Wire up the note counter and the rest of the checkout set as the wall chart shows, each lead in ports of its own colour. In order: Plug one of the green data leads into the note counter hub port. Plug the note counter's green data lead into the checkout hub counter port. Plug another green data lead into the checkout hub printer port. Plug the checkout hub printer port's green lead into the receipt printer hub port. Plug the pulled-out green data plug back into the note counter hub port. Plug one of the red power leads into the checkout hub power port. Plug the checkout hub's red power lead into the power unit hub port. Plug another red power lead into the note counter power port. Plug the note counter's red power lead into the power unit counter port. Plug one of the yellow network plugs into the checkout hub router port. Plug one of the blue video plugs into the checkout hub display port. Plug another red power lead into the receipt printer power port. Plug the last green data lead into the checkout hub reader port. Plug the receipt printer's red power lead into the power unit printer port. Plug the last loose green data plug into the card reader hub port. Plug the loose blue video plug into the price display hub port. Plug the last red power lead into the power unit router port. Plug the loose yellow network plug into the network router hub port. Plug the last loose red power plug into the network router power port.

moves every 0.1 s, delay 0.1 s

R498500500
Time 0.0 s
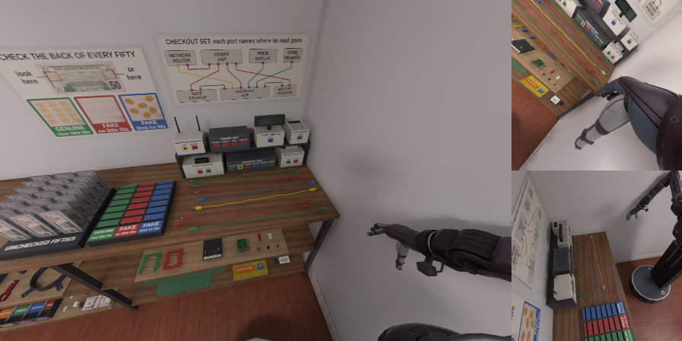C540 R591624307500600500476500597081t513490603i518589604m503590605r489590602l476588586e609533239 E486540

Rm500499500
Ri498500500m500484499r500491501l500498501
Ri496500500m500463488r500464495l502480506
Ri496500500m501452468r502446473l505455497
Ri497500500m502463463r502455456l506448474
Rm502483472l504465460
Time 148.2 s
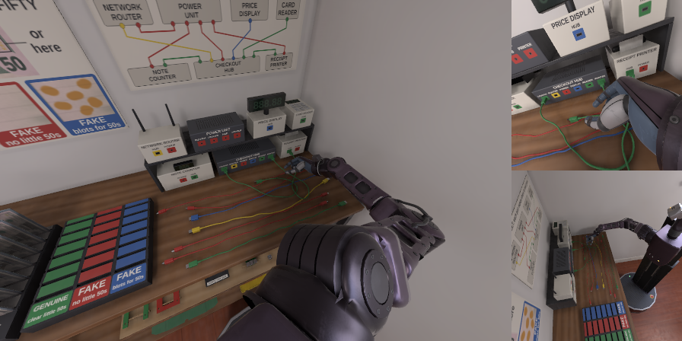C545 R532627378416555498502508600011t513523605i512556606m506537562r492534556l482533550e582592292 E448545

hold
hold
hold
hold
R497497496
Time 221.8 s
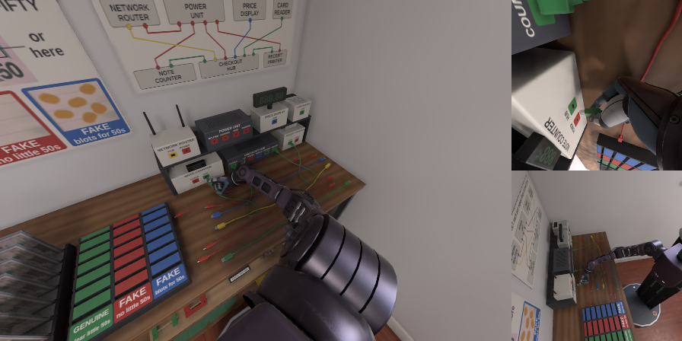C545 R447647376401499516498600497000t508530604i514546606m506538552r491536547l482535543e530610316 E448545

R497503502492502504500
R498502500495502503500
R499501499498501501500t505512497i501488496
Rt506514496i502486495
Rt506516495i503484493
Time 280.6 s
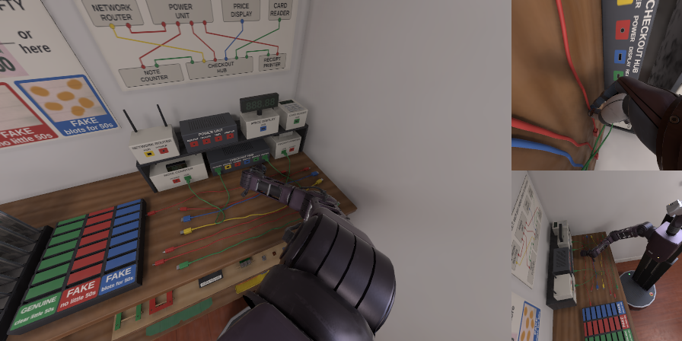C545 R508653388566570526463500593000t514536604i515545606m505537553r492535548l482534543e540607316 E448545

R471499489t499504499i499493498m500500501e476517490
R470499489r500500501l500500501e469527480
R471500488t500505498i500493497m500499502e465528475
R473501488t501506499i501494498m500500502l501499502e467521478
R474501489t501507498i501492497m500500501e470514483
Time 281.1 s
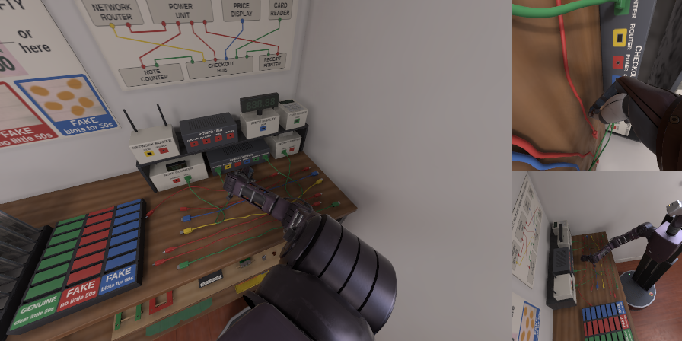C545 R493652383566571526463500593000t512536604i514543605m505537554r492535549l482535544e525618308 E448545

R479503492t501509497i501491497l501500500e475510486
R485505493t502510496i502489496m500500499r500501499l500501499e480508488
R492503496t502511496i502488495m500500498e489504492
R497501498i502488495
Rt502509497i502490496m500501498r500501498l500500499
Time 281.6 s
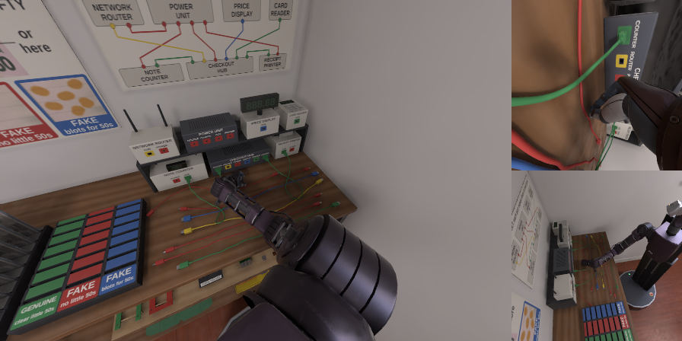C545 R485654380566570526463500593000t512536604i514543606m505537554r492536548l482535544e516621303 E448545

Rt501504498i501495498m500501500r499500500
Ri501496499m500500501r500499501l500500501
Rt501499499i501500500m500499503r500499501
Rt501491500i499509501m500498506r500498505l501498504e498502497
Rt501486500i499514500m500499507r500499503l501498505
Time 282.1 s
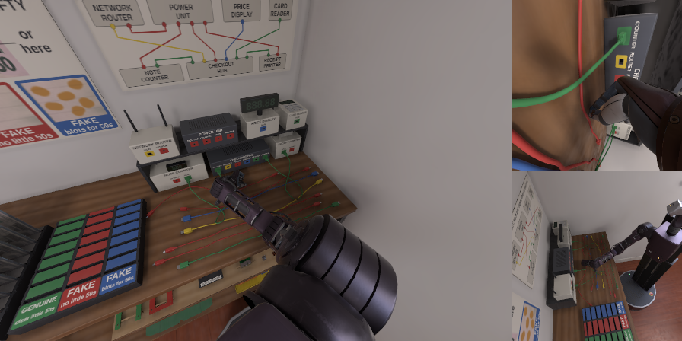C545 R485654380566570526463500593000t512533604i515543606m505537556r492535549l482535545e516622303 E448545

Rt501487500i498518500m500500506r500499506
Ri498517498l500500503
Ri499511497m500500502
Rt501497501i500502499l500500501
Ri500497501r500500501
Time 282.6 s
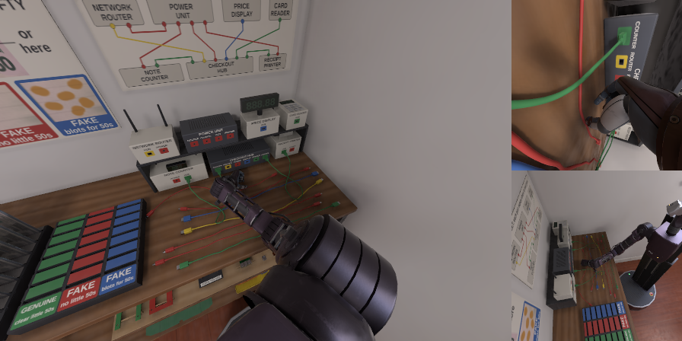C545 R485654380566570526463500593015t512522604i512563604m505536562r492534555l482533550e516622302 E448545

Rt501498501i500495501e499501497
Rt502499501
R500499499i500497500e496503494
R500498499e495504493
R500493499500499500500e494504493
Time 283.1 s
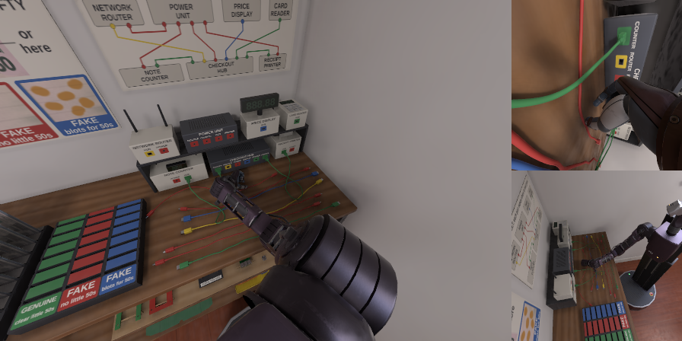C545 R485654380566570526463500593013t512522605i513558605m505536562r492534556l482533550e514623300 E448545

R500485499e494503493
R505477501500499500500e493503492
R511473504500498500500t499500500e493503492
R523477510501498500500e497503492
R534483514501498500500e500503493
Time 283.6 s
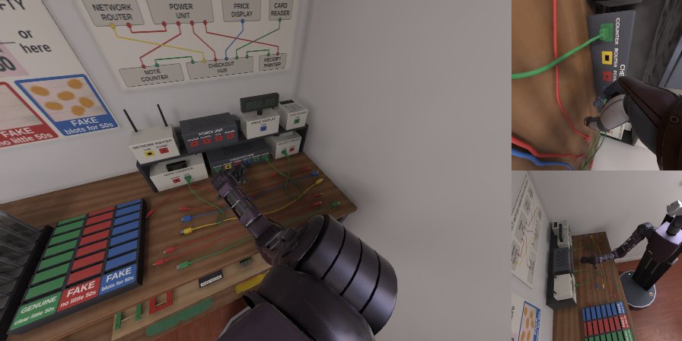C545 R490643382565571528460500592013t513521605i513557605m505536562r492534556l482533550e511624296 E448545

R537490514500498500500e501503494
R533493513500498499500e505501499
R526495510501498499500e510500502
R519496507
R510498503
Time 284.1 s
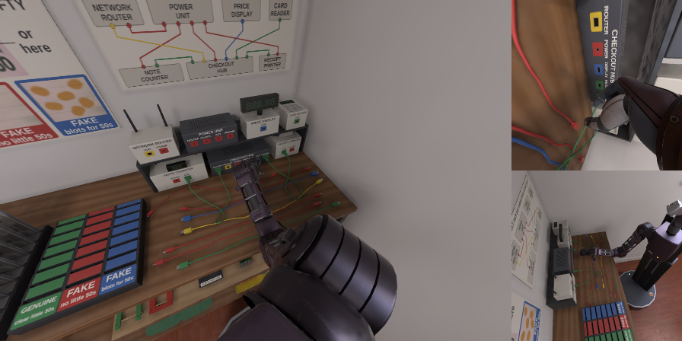C545 R506640388564571530457500590013t513521605i513557605m505536562r492534556l482533550e514625295 E448545

hold
hold
R499499499
R498498499
R493491496
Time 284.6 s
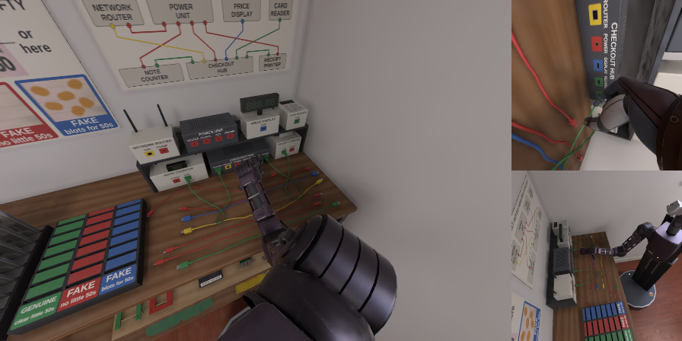C545 R506640389564570530457500590013t513521605i513557605m505536562r492534556l482533550e514625296 E448545

R487484493e488500498
R490478493503496501500e492501495
R501477497506493502500e503503493
R522487506507491503500e523504496
R538501514504490502500e538501500
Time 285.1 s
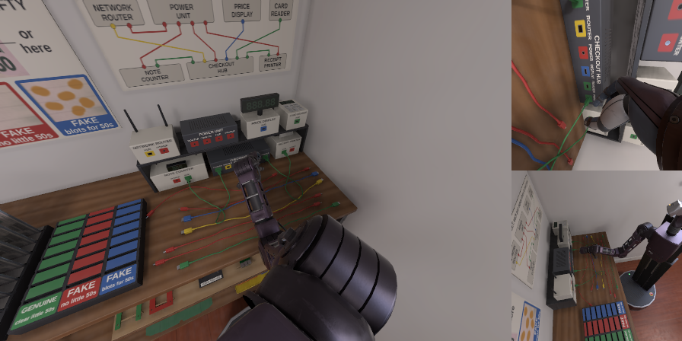C545 R506631388559570540450493586013t513521605i513557605m505536562r492534556l482533550e515626294 E448545

R541511516498492499500
R533516513493496497500
R518518507494498497500
R506517503497499498500
R501510500
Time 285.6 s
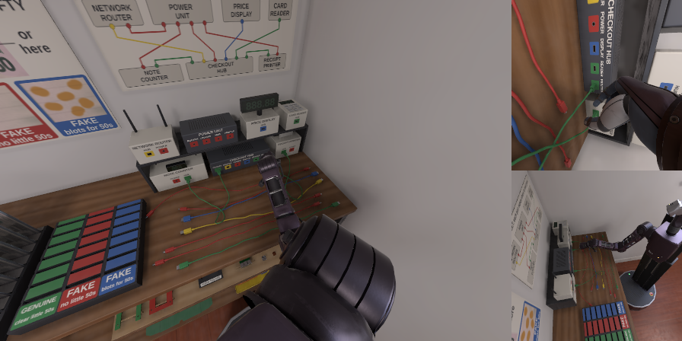C545 R520639394558571541443500582013t513521605i513557605m505536562r492534556l482533550e527624296 E448545

hold
R499500499
hold
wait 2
Re510498503
Re528492508
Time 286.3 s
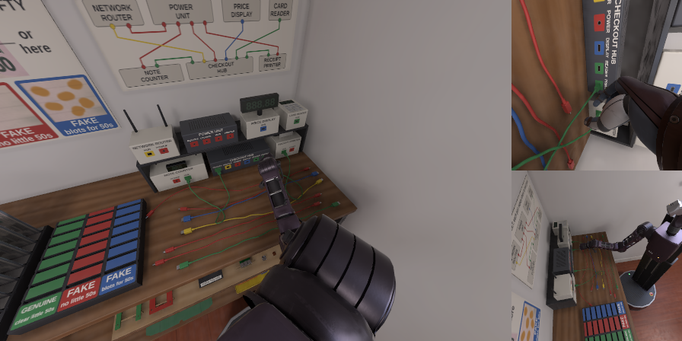C545 R520640394558571540443500582013t513521605i513557605m505536562r492534556l482533550e528624297 E448545

Re540485513
Re543479516
Re540475518
Re537471520
Re533467521
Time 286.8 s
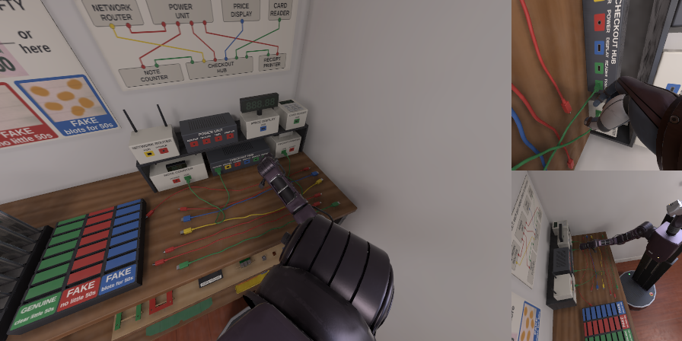C545 R520640394558570541443500582013t513521605i513557605m505536562r492534556l482533550e548613305 E448545

Re528464522
Re523462523
Re515471517
hold
hold
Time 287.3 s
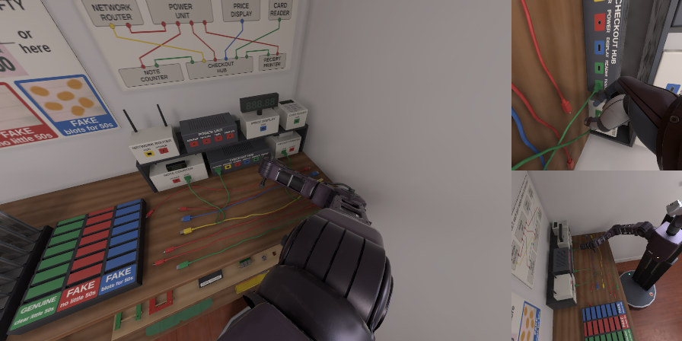C545 R520640394558570541443500582013t513521605i513557605m505536562r492534556l482533550e558599313 E448545

hold
hold
R501510500
R502521501
R502527501
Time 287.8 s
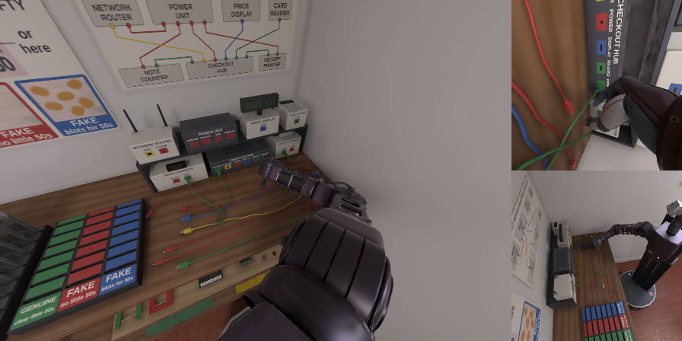C545 R520644394558571540443500582013t513521605i513557605m505536562r492534556l482533550e557600313 E448545

R501527501500499500500
R501522500
R500516499
R500508499
hold
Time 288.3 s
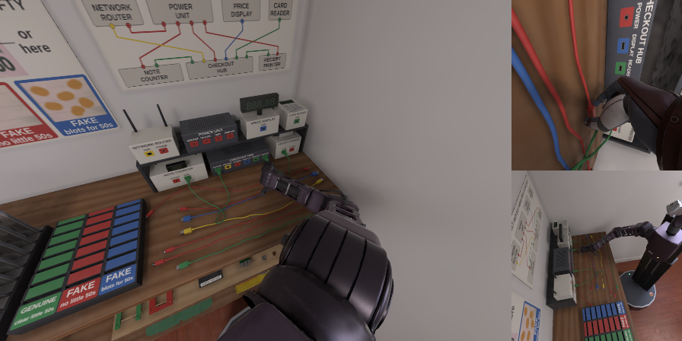C545 R521654395558571541442500582013t512521605i512557605m505536562r492534556l482533550e554605311 E448545

Rt501501499
hold
Rt501506500i500495500
Rt501505500
Ri501495500
Rt501505500i501493500
Ri501493500
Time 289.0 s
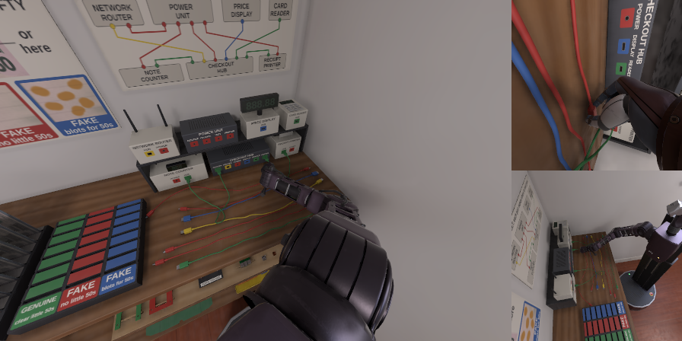C545 R521654395558571541442500581008t512525604i512556606m505536562r492534556l482533550e554605311 E448545

Rt500504500i501492499
Rt500505500i501490499
Rt500505500i501490499
Rt500502499i501494498
Rt501509496i502488495m500500499r500500499l500500499
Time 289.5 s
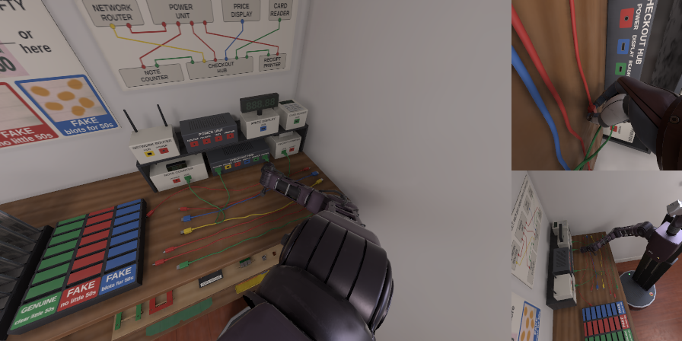C545 R521654395557571541442500581001t512529605i513551607m505536562r492534556l482533550e554605311 E448545

Rt502517493i503481491m500500497r500500497l500500498
Rt503521491i505476489
Rm500500497l501500498
Rm500500497r500500498l501501498
Ri504478490r500500498
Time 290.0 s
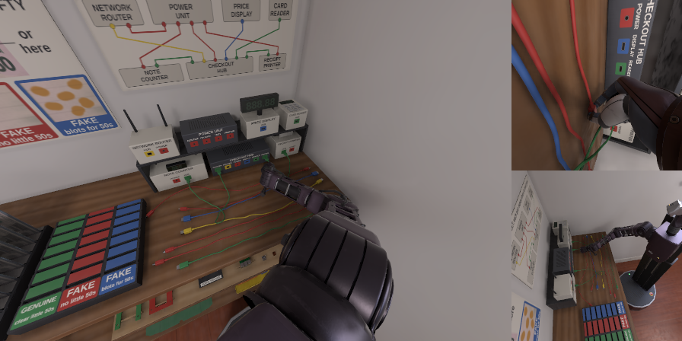C545 R521654395558571541442500581000t513531604i513550606m506537559r492534552l483533547e554605311 E448545

Rm500500497r500500498l500500498
hold
Ri504477490m500500497r500500498l500500498
R499501498499500500500
R493494496498498500500
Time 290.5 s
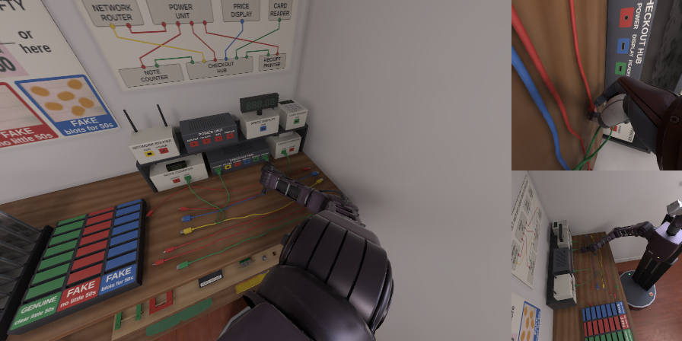C545 R521654395557571541442500581000t513531604i513550606m506537555r492534550l482534545e554605311 E448545

R488486494497495500500m500501498r500501498l500501499
R488478495495490499500t502516494i503481492l500501499
R492475496493486498500t501510496i502487495
R495473497491484498500t502509497r500501499l500501499
R496473497491483499500t505511496i495486494
